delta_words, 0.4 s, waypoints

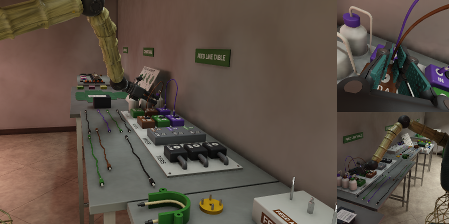R -67 273 1522, 81 43 40, 44 0 -90, 12. Camera 378, 1 22 98, 100 -4 0

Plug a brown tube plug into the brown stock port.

R right 1 down 8 away 3 close 2
